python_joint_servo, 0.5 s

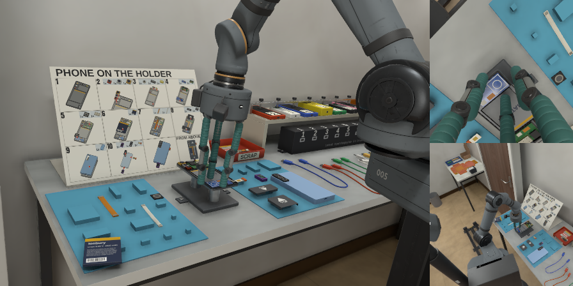R joints -12 76 30 117 -1 38 -8, 383 -260 78, 8 2 -100, 96 28 8, 40. Torso joints 744. Base. Camera 647 439 390, -34 -89 -30, -94 32 10
arm.servo_j([-0.210, 1.328, 0.528, 2.036, -0.013, 0.655, -0.133])
arm.gripper.move(0.040)
torso.move(0.744)
base.move(0.000, 0.000, 0.000)

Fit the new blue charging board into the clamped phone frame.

arm.servo_j([-0.222, 1.290, 0.531, 2.012, -0.155, 0.682, 0.040])
arm.gripper.move(0.013)
base.move(0.000, 0.000, 0.001)
